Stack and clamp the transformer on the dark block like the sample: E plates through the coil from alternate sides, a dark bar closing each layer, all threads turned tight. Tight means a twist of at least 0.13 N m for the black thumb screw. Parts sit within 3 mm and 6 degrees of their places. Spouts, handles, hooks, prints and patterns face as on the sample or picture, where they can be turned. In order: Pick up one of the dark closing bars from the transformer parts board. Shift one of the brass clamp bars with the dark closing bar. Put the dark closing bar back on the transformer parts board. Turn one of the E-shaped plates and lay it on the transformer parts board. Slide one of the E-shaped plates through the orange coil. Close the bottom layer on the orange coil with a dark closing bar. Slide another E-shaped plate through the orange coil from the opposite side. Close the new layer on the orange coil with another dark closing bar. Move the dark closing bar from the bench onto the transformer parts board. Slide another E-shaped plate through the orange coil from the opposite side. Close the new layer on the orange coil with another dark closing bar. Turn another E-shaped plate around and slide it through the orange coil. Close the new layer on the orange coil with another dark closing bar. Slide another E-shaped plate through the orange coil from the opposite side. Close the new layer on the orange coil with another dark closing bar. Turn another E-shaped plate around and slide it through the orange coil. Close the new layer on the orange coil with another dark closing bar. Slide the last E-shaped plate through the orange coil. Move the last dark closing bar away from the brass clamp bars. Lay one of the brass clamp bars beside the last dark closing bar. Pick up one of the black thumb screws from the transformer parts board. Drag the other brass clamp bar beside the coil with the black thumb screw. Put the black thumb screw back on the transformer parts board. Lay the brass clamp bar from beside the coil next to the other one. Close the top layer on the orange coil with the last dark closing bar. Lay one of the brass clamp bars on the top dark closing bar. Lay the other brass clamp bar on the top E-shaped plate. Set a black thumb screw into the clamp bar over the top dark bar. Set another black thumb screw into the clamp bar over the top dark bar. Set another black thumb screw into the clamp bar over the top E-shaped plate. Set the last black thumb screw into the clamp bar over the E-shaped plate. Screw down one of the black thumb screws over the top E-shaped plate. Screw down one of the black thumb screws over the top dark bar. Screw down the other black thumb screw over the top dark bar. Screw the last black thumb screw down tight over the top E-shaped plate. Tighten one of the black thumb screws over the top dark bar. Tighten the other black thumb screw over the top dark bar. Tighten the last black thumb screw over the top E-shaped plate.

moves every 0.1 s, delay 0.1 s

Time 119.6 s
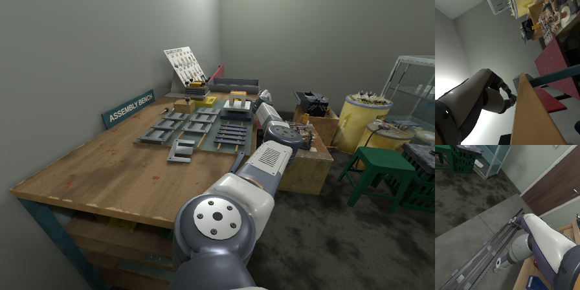C531 R642568246500600500599500512096t515488623i521606624m504606625r487607622l472604602e595546166 L552575491459524588412517455004t516466625i516440625m507455563r490457556l478458551e542564357 E583531

hold
L497499498500499500500
L495499495500498500500
L493499492500497500500
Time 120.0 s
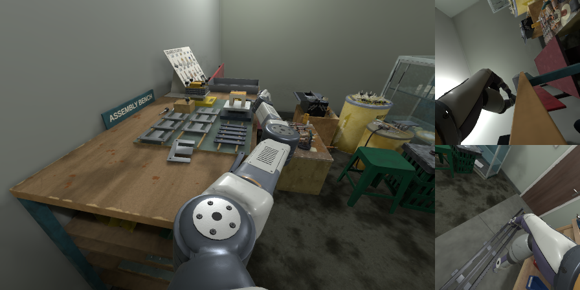C531 R642568246500600500599500512096t515488623i521606624m504606625r487607622l472604602e595546166 L551575492458524588413517454004t516466625i516440625m507455563r490457556l478458551e542564357 E583531

L491498491500496500500e515498490
L491498490500495500500e516495489
L492498490500496500500
L494499494500497500500
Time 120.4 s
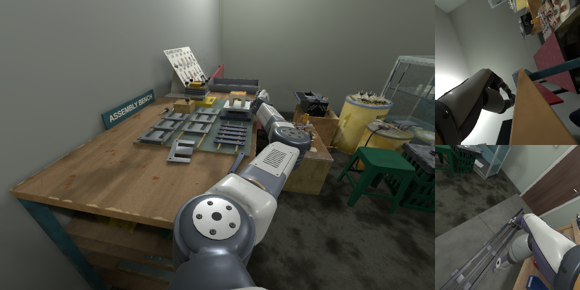C531 R642568246500600500599500512096t515488623i521606624m504606625r487607622l472604602e595546166 L548575488454524586415517450004t516467625i517440625m507455563r490457556l478458551e548564354 E583531

hold
hold
hold
L503500495
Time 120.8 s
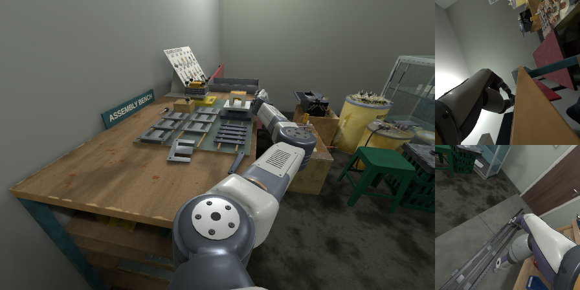C531 R642568246500600500599500512096t515488623i521606624m504606625r487607622l472604602e595546167 L546574487452524584417517448004t517467625i516440625m507455563r490457556l478458551e550563352 E583531

L506500489500501500500
L509499484
L510499483500501500500
L513499492500502500500
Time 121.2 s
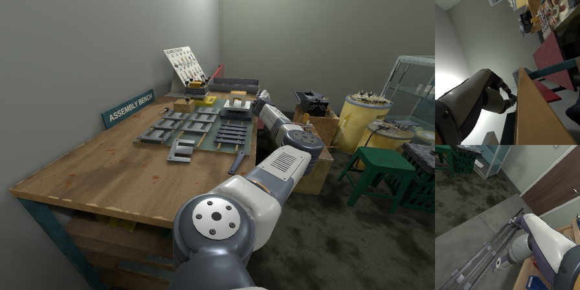C531 R642568246500600500599500512096t515488623i521606624m504606625r487607622l472604602e595546166 L548574483453524585416517448004t517467625i516440625m507455563r490457556l478458551e554565348 E583531

L516500503500503500500
L521501512499504500500
L524503516499505500500
L516502515500504500500
